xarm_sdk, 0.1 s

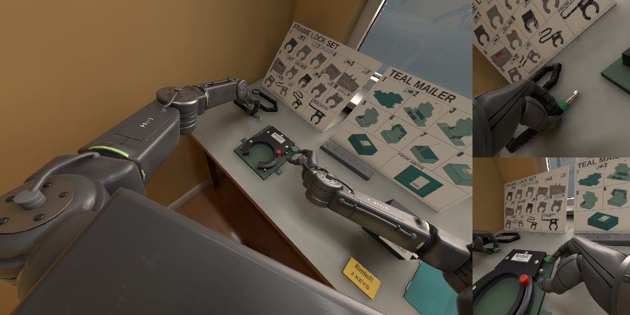R 509 -23 848, 34 68 -65, 89 -46 -2, 21, tips 13 16 105, 13 62 105, 6 36 62, -8 34 56, -18 33 50. L 711 208 793, 0 0 -100, -92 39 0, 13, tips 13 -26 104, 19 -52 105, 5 -52 106, -8 -34 52, -17 -33 47. Base. Camera 118 28 1367, 49 22 -84, 40 -91 0
right.set_servo_cartesian([509.4, -23.0, 848.3, -178.6, -49.7, 61.4])
right.set_gripper_position(219)
right.move_thumb(12.9, 16.0, 104.7)
right.move_index(12.7, 62.4, 105.3)
right.move_middle(5.5, 36.4, 62.3)
right.move_ring(-8.1, 34.2, 55.6)
right.move_little(-17.8, 33.0, 50.2)
left.set_servo_cartesian([711.2, 208.2, 792.7, 179.9, 0.0, -112.7])
left.set_gripper_position(137)
left.move_thumb(12.9, -26.2, 104.3)
left.move_index(19.4, -52.1, 105.0)
left.move_middle(5.3, -51.5, 105.6)
left.move_ring(-8.2, -34.0, 52.0)
left.move_little(-17.3, -33.3, 46.9)
base.move(0.0, 0.0, 0.0)

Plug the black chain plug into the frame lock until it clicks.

right.set_servo_cartesian([509.3, -23.1, 848.3, -178.6, -49.7, 61.4])
right.set_gripper_position(223)
right.move_thumb(13.0, 16.2, 104.6)
right.move_index(12.5, 62.6, 105.3)
right.move_middle(5.5, 36.4, 62.4)
right.move_little(-17.6, 33.1, 50.2)
left.set_servo_cartesian([711.3, 208.0, 792.9, 179.9, 0.0, -112.7])
left.set_gripper_position(0)
left.move_thumb(15.9, -54.0, 91.7)
left.move_index(17.7, -38.8, 100.0)
left.move_middle(4.3, -35.6, 97.7)
left.move_ring(-8.2, -34.0, 49.9)
left.move_little(-17.5, -33.3, 44.8)
base.move(0.1, 0.1, 0.0)
